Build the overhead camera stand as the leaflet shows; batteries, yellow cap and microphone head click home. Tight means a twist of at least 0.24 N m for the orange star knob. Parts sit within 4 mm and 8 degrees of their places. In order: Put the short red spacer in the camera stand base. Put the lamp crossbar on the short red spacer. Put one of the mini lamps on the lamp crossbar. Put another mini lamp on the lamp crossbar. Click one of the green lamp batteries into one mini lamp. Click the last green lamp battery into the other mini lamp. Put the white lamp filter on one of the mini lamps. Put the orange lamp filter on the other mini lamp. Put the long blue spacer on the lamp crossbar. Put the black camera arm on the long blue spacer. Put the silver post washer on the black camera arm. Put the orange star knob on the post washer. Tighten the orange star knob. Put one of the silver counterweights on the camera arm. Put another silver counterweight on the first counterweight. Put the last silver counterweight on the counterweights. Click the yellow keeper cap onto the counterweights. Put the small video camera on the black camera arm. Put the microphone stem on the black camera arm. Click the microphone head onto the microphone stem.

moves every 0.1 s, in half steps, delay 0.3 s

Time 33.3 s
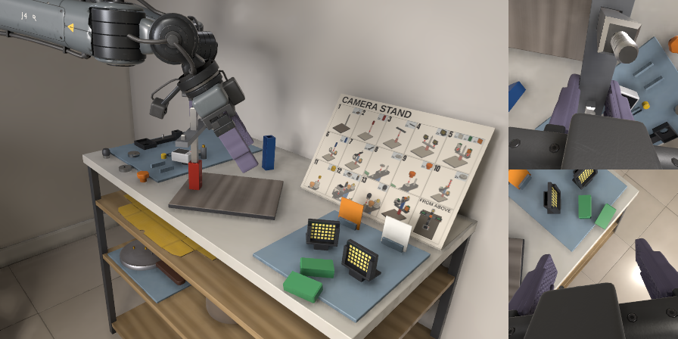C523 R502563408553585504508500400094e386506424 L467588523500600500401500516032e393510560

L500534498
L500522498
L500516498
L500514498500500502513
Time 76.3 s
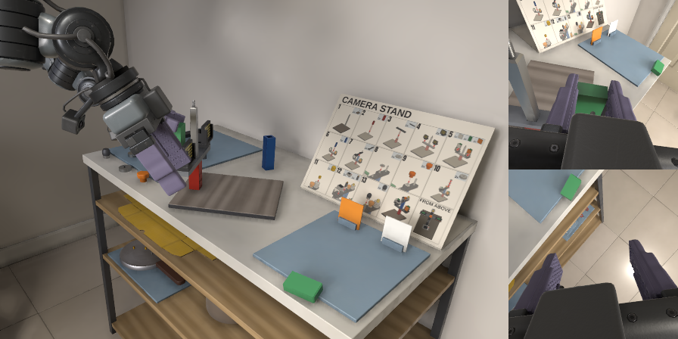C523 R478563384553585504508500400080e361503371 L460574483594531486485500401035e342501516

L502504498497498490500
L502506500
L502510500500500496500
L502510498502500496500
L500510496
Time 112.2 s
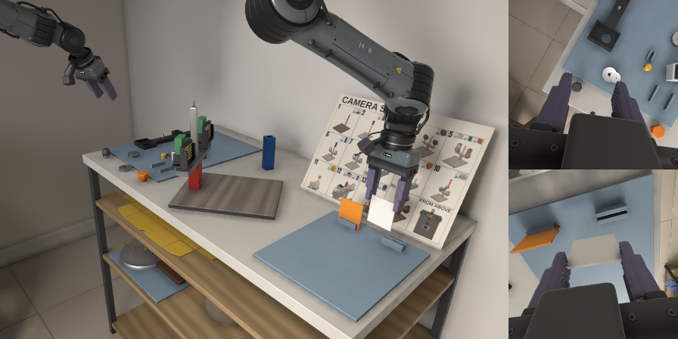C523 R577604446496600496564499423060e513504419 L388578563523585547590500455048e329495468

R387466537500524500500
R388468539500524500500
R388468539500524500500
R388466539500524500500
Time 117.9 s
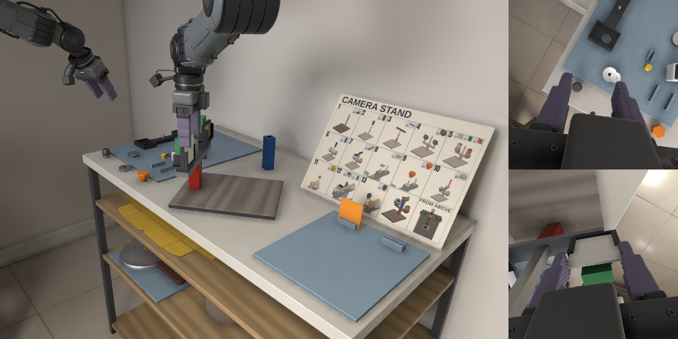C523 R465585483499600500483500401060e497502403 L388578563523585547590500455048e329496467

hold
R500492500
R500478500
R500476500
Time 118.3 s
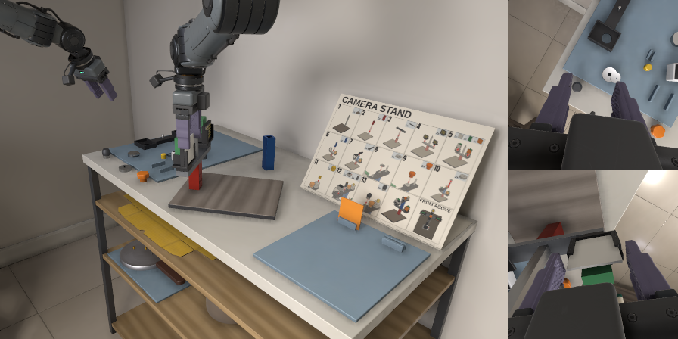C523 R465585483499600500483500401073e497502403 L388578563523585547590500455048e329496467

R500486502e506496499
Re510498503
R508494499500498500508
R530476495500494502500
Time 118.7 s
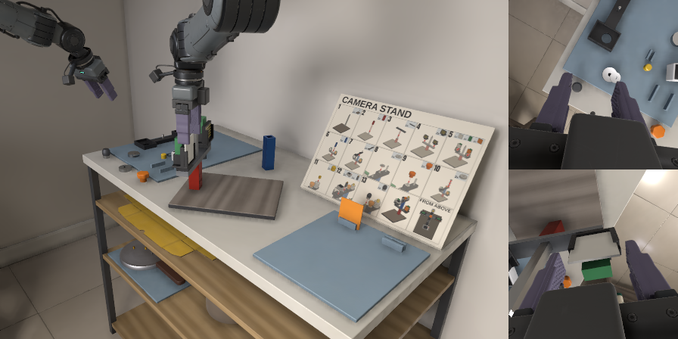C523 R465582483499600500483500401073e497501402 L388578563523585547590500455048e329496467

R553460490500486502500
R583462485500478500500
R605474484500474500500
R616488479498472500500
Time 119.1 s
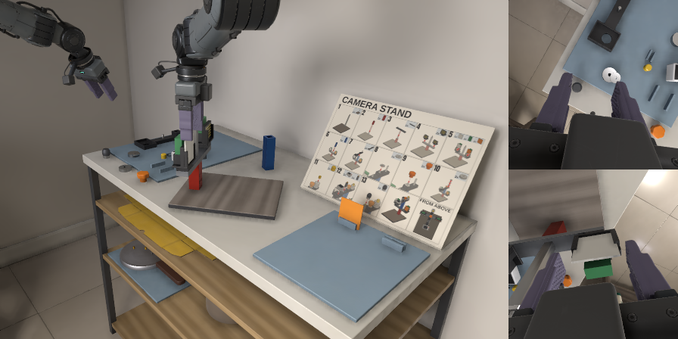C523 R467580483499600500484500401073e495500399 L388578563523585547590500455048e329495468

R618500477498470500500
R618516477498470500500
R614532479498470500500
R611542481500470500500e527544581
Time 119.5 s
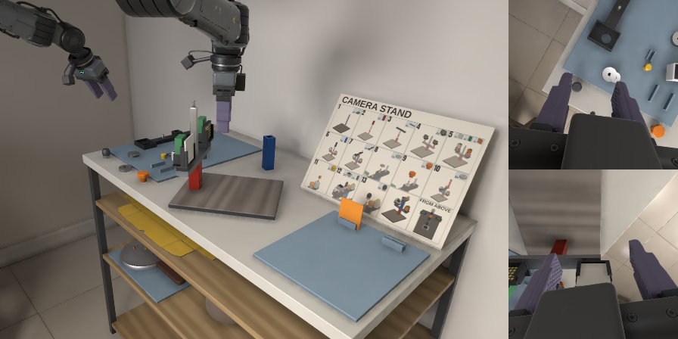C523 R489573479498600500504500400081e464497397 L388578563523585547590500455048e329495468

R611546483500470500500e563544559
R613548483500470500500e583538539
R609548484500472500500
R609548482500472500500
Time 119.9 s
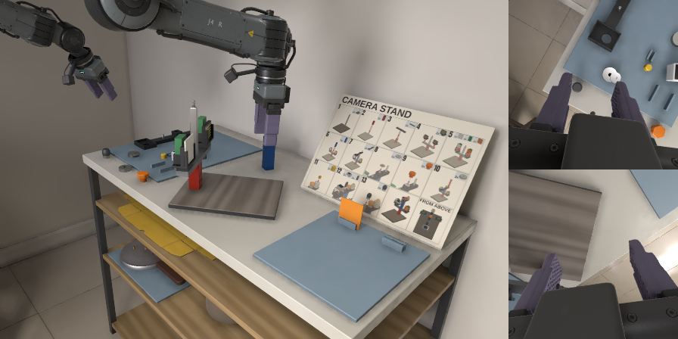C523 R514579473496600499527500404081e453505419 L388578563523585547590500455048e329495468

R609548482498472500500
R605546482498472500500
R595542483500474500500
R579534485500478500500
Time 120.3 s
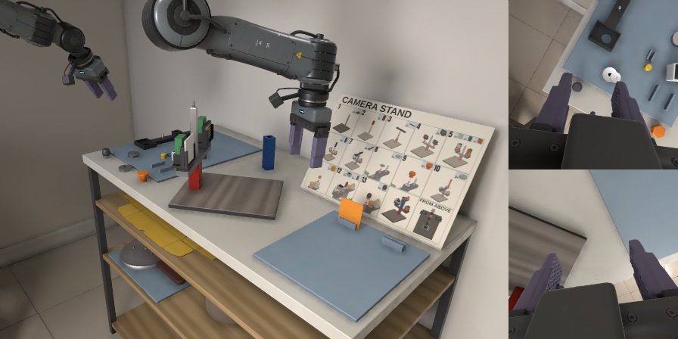C523 R538590469496600498548500412081e473512425 L388578563523585547590500455048e329495467

R563528487500484500500
R543520493500488500500
R526512495500492500500
R512506499
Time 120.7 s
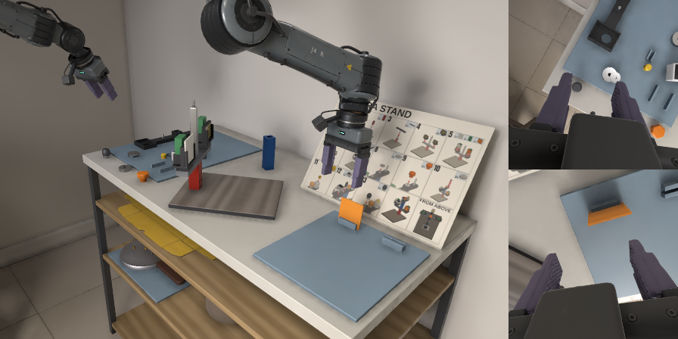C523 R559600465496600496564500423081e497510424 L388578563523585547590500455048e329495468

R504502500
hold
hold
hold
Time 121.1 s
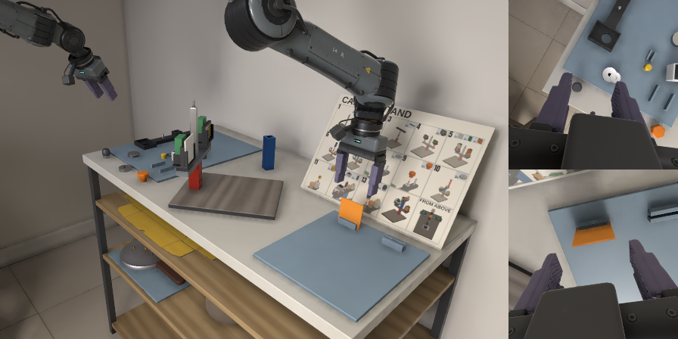C523 R565603464496600496569500427081e505509425 L388578563523585547590500455048e329495468

hold
hold
R498500500
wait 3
R500510498
R500522498502498500500
R498532498
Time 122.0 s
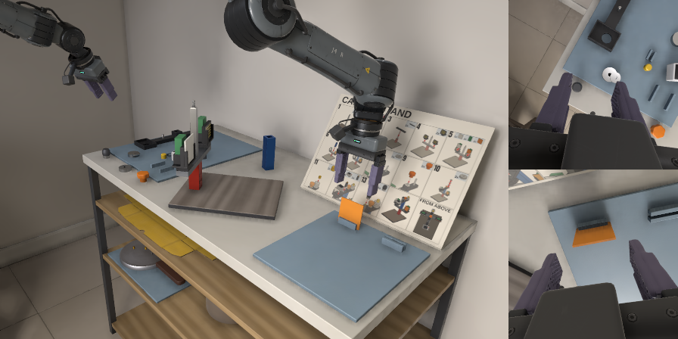C523 R565603464496600496568500427081e504509425 L388578563523585547590500455048e329495468

R498538498
R500536500
R500526500
R500518498
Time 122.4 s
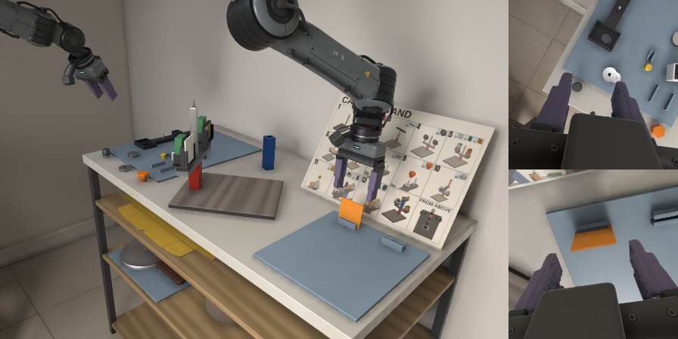C523 R565607463496600497569500428081e506508425 L388578563523585547590500455048e329495468

R498514498
R500508500
hold
hold
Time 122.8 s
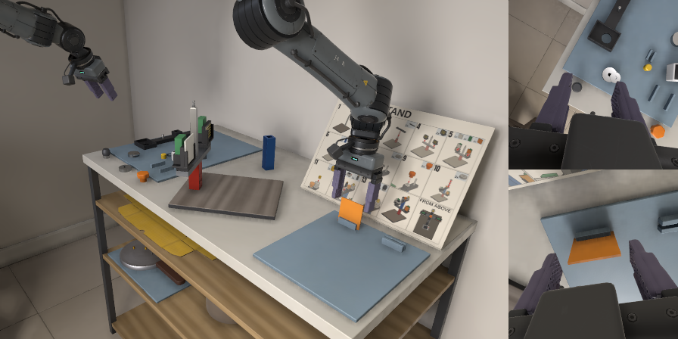C523 R565614463496600497569500428081e508508426 L388578563523585547590500455048e329495468

R500500500500498500460
R500500500500498500460
R500500500500500500460
R500500500500500500460
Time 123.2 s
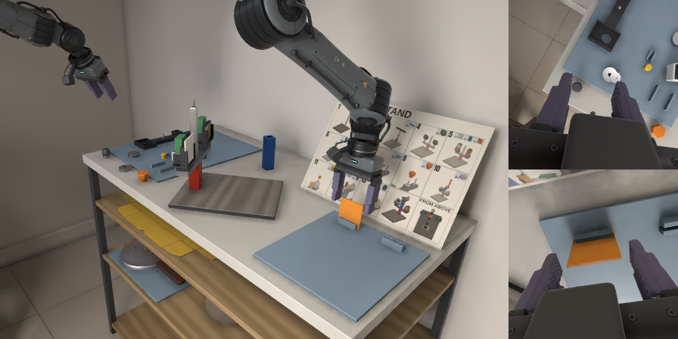C523 R565615463496600497569500428081e509508427 L388578563523585547590500455048e329495468

R500500500500500500460
R500500500500500500490
R500500500500500500490
R500500500500500500490
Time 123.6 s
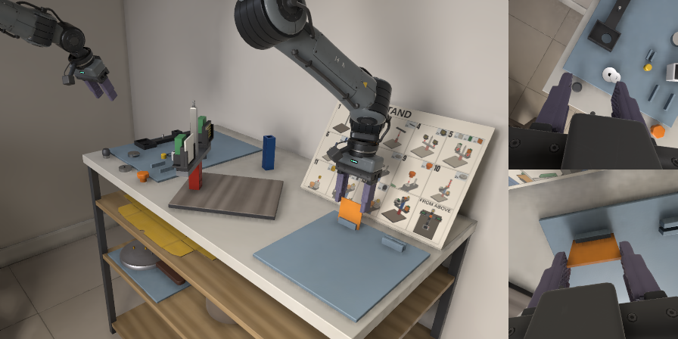C523 R565615463496600497570500428060e509508427 L388578563523585547590500455048e329495468

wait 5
R500482500
R496464502500502500500
R478454517500508500500
R452450536500514500500
R423452553500520498500
R405456563500526498500
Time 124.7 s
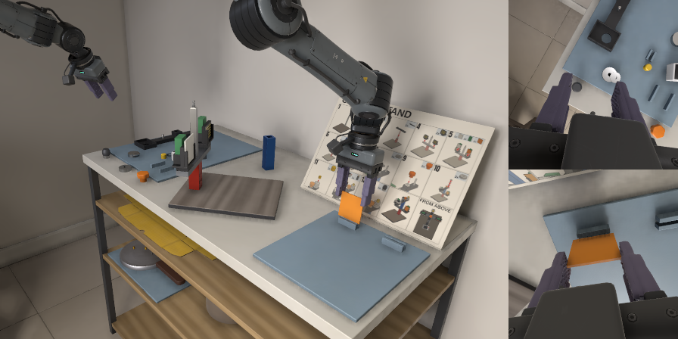C523 R564609464497600497569500427060e507508425 L388578563523585547590500455048e329495468

R395458568502530500500
R395458572502530500500
R397458570500530500500
R395458570500530500500
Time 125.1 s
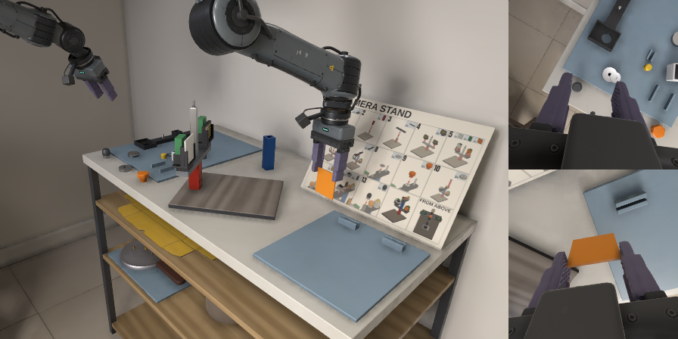C523 R547599476498600498555499417060e490511425 L388578563523585547590500455048e329495468

R395458570500530500500
R397458570500530500500
R397458570502530498500
R397458570502528498500
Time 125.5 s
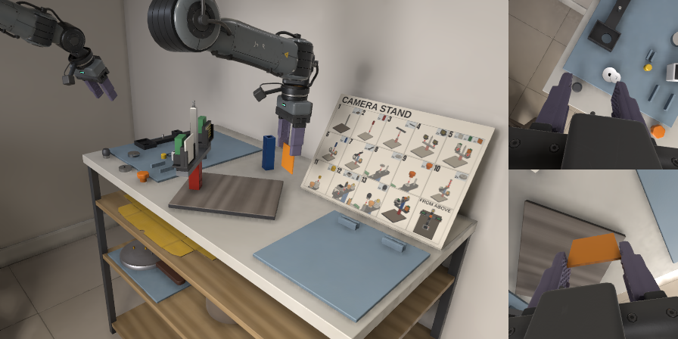C523 R524589491498600499535499406060e473512426 L388578563523585547590500455048e329495468

R399458568502528500500
R399456570502528500500
R399458570500528500500
R405460565500528500500
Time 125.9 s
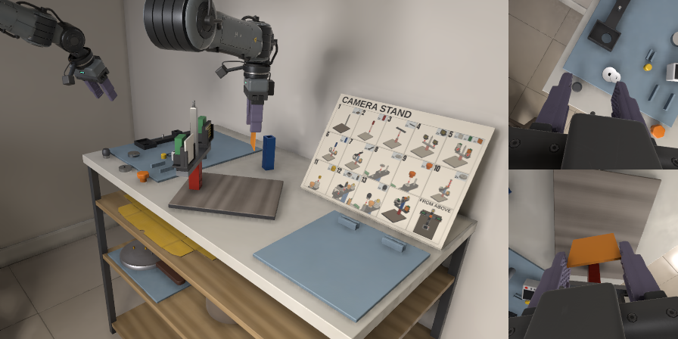C523 R501580506499600499513499401060e473511422 L388578563523585547590500455048e329495468

R418466556500524500500
R435474544502518500500
R461496527502512500500
R483514510
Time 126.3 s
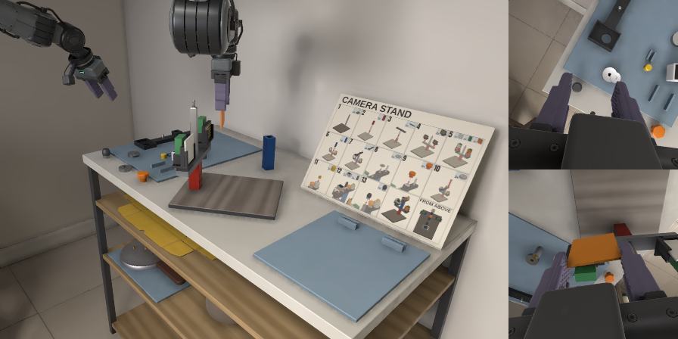C523 R482571519500600500493500400060e480513429 L388578563523585547590500455048e329495468

R496514502
hold
hold
R500500500
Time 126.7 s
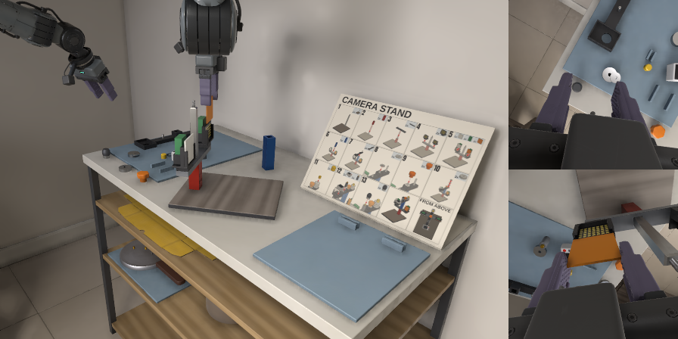C523 R473570526500600500484500401060e482514435 L388578563523585547590500455048e329495468

hold
R500506500
R500510500
R498510498
R498510500
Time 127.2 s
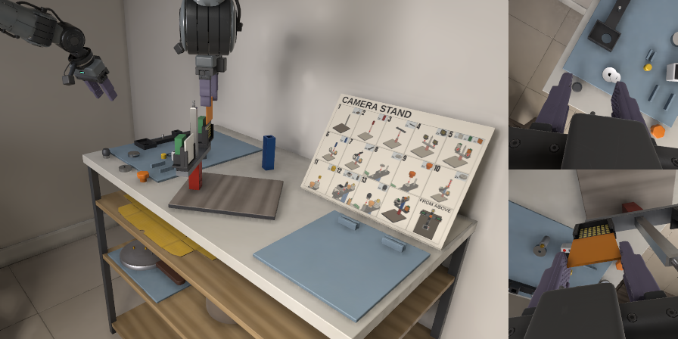C523 R473571526500600501484501401060e482514435 L388578563523585547590500455048e329495468

R500512500
R500512500
R500510500
R500510500
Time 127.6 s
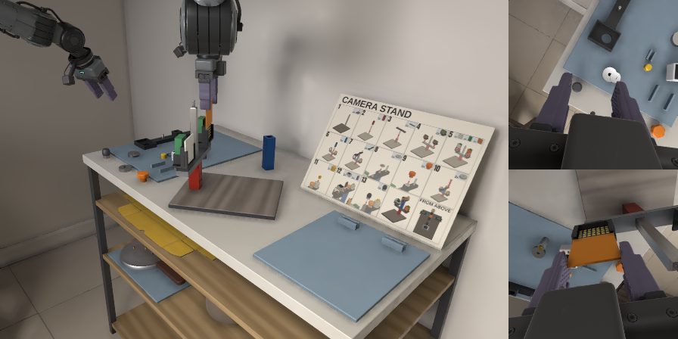C523 R472573526500600500484500401060e482514435 L388578563523585547590500455048e329495468

R500510500
R500512500
R500512500
R500510500
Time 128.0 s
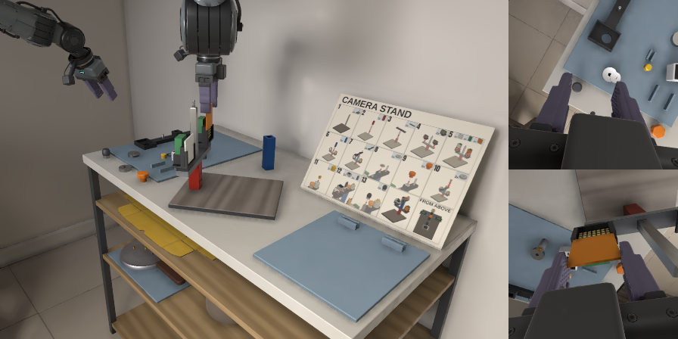C523 R472575526500600501484501401060e482514436 L388578563523585547590500455048e329495468

R500510500
R500512500
R500512500
R498510500
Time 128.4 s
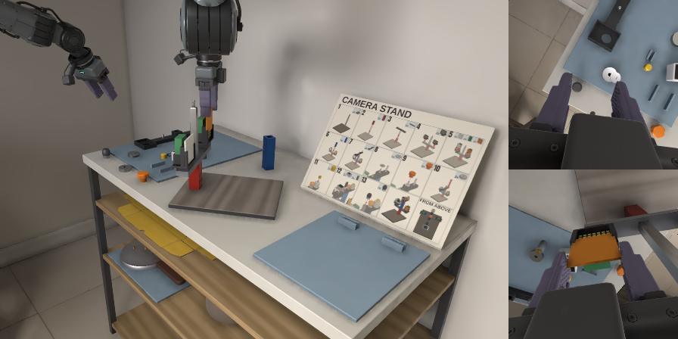C523 R472578526500600501484501401060e482514436 L388578563523585547590500455048e329495468

R498510500
R500510500
R500510500
R500512500
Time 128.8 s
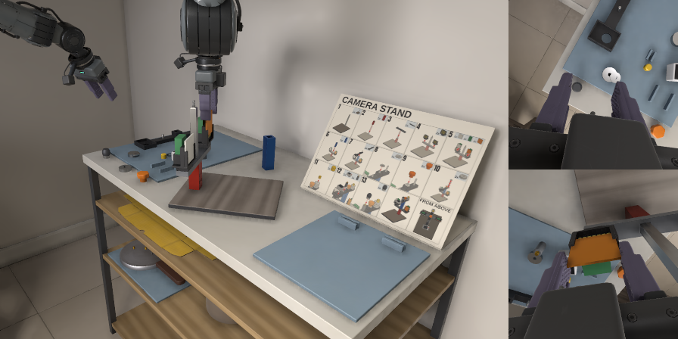C523 R472581526500600501484501401060e482514436 L388578563523585547590500455048e329495468

R500512500
R500510500
R500510500
hold
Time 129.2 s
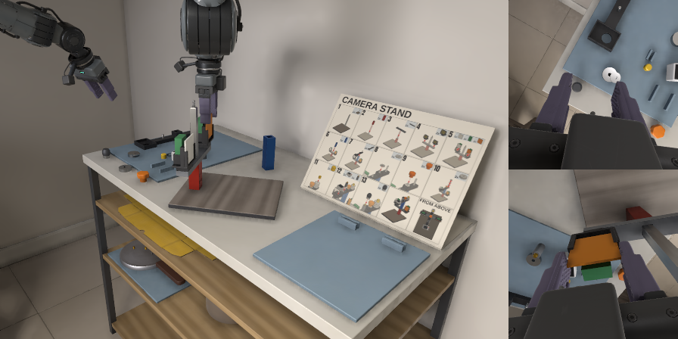C523 R472583526500600501484501401060e482514437 L388578563523585547590500455048e329495468

R500502500
hold
hold
R500502500500500500513
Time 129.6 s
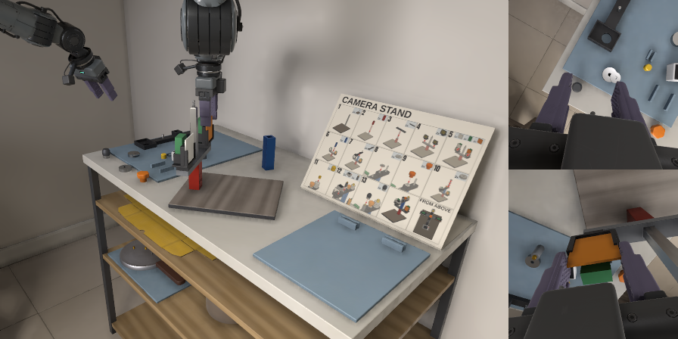C523 R472585526500600501484501401060e482514437 L388578563523585547590500455048e329495468

hold
hold
hold
R500500500
hold
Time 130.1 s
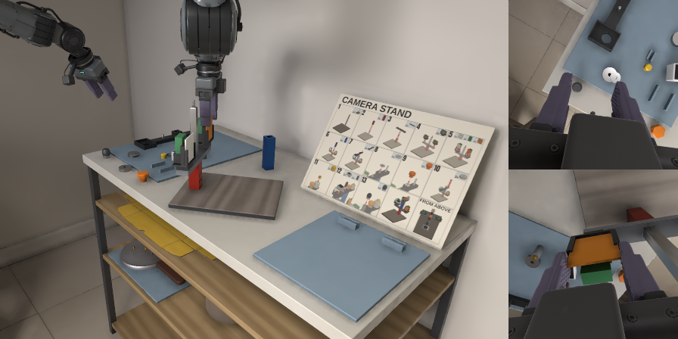C523 R472585526500600500484500401060e482514437 L388578563523585547590500455048e329495468

R500490500
R500476500
R517466510502494496477
R545466527505484489500
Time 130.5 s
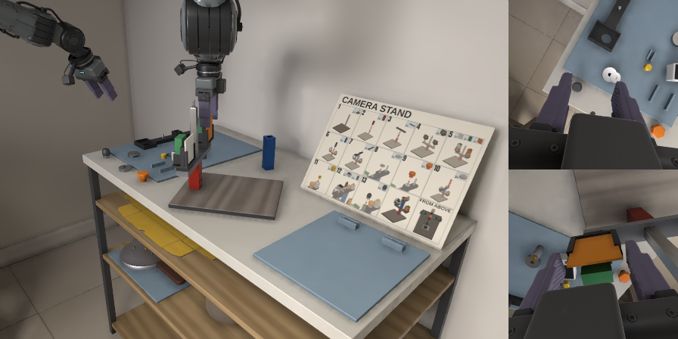C523 R472585526500600500484500401073e482514437 L388578563523585547590500455048e329495468

R574484546506472479500
R593516558505462471500
R602542561505458469500e598484563
R599554559503458470500
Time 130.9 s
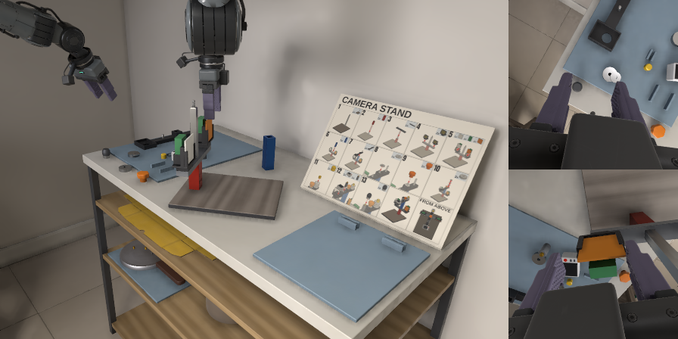C523 R477579529504600502490503401073e486514438 L388578563523585547590500455048e329495468

R588552552503462472500
R571544544501468476500
R554534532502476482500
R535522522503486490500
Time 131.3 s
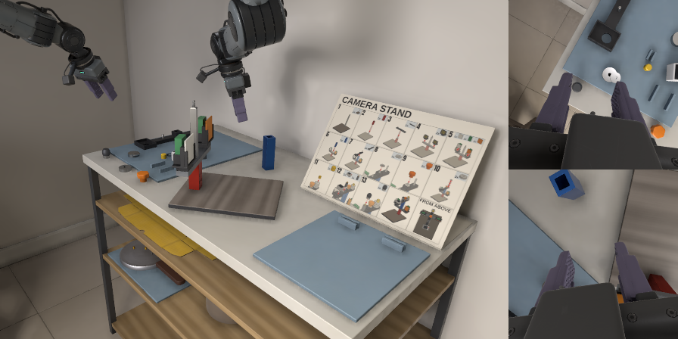C523 R498586541525596509521504402050e506510451 L388578563523585547590500455048e329495467

R519512510501492494500
R507504505
hold
hold
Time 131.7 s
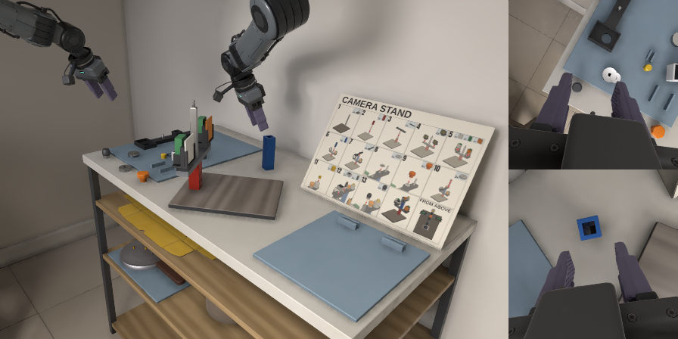C523 R511594549536592516539501408050e514506461 L388578563523585547590500455048e329495467

hold
R502512502
R507524505
R511534509
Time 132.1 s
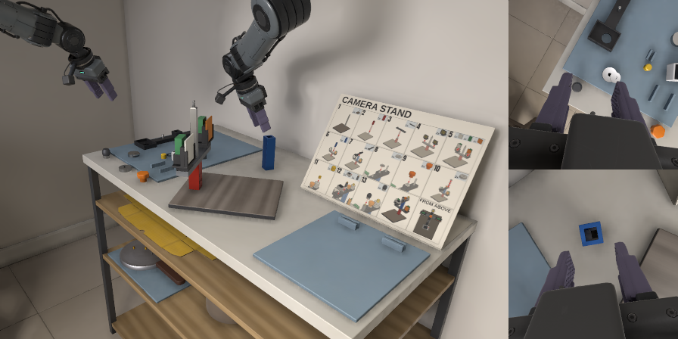C523 R512594550537591517541500409050e515505462 L388578563523585547590500455048e329495468

R515542508498502500500
R517546508
R517542508
R515536506
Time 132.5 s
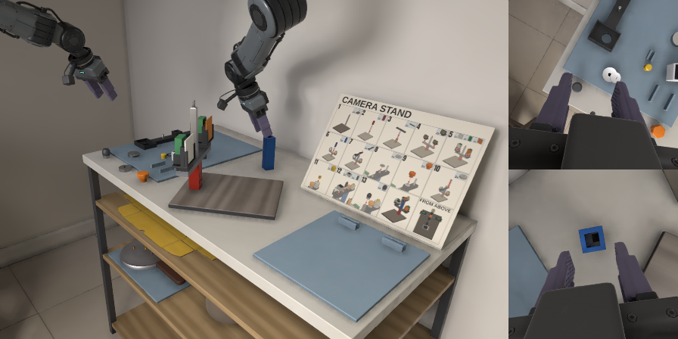C523 R514600551537591516540500408050e513505465 L388578563523585547590500455048e329496468

R511530505
R509522505
R506514503
R504508500
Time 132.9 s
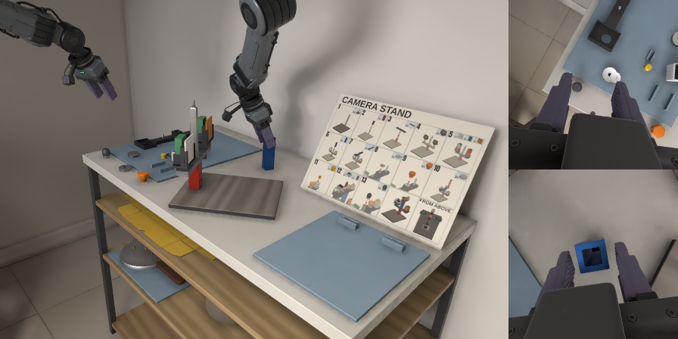C523 R517609553537591516540499408050e509505472 L388578563523585547590500455048e329496467

hold
hold
R500498500500500500460
R500500500500500500460
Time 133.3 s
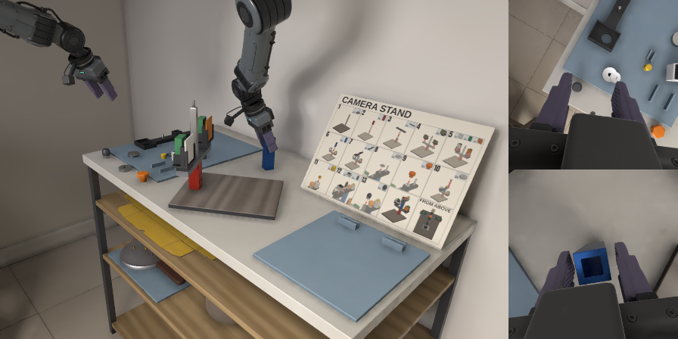C523 R518612553537591516540500408050e506505475 L388578563523585547590500455048e329496467

R500500500500500500460
R498500500500500500460
R500500500500500500490
R500500500500500500490
R500500500500500500490
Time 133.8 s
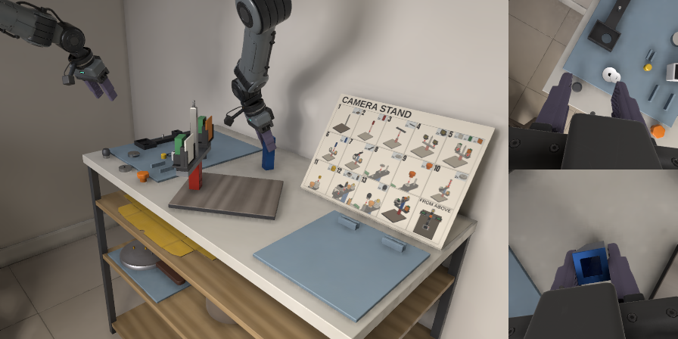C523 R518612553537591516540500408034e506505475 L388578563523585547590500455048e329496468

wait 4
R500486500
R498470500500498500500
R489454495500492500500e538498465
R475442489498482502500
R453434477496466504500
R432434469495452507500
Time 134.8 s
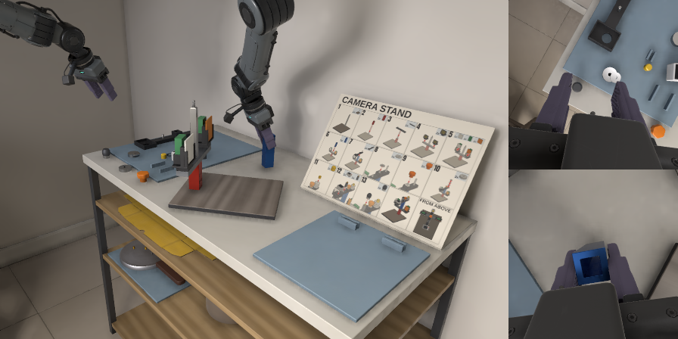C523 R518609553537591516540500408034e509505472 L388578563523585547590500455048e329496468

R423436464493448505500
R422434465493446505500
R424436466493448507500
R430442466493450507500e501502470
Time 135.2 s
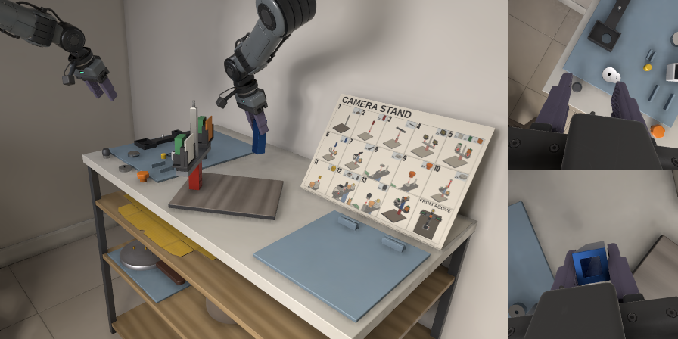C523 R508595548530593522561499421034e518504460 L388578563523585547590500455048e329496468

R441452473494458505500
R453460479494468505500
R466472484496478502500
R477482491498484502500
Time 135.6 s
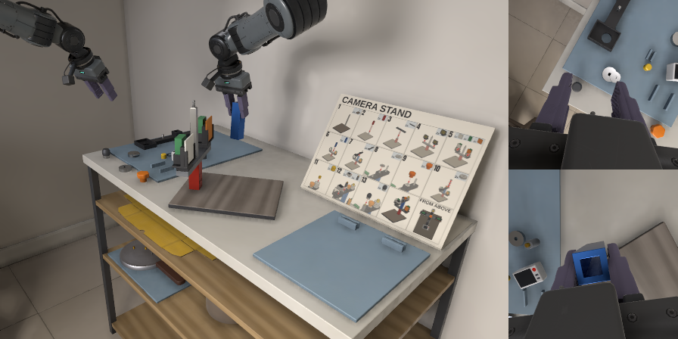C523 R491581541516595526587499450034e521504450 L388578563523585547590500455048e329496468

R489492495
hold
hold
hold
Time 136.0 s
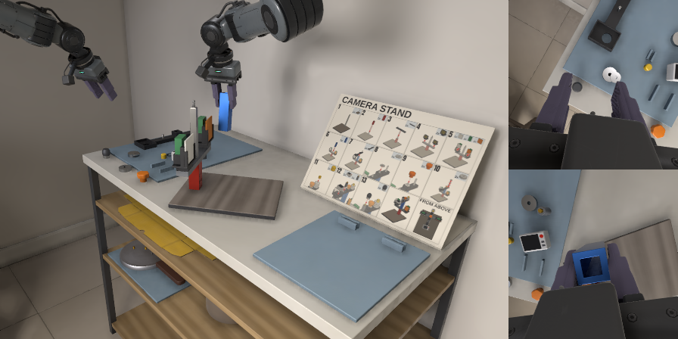C523 R484575537510596526594500467034e519506447 L388578563523585547590500455048e329496468

B500501499
B500502493
B500504483
B500506470
B500508458
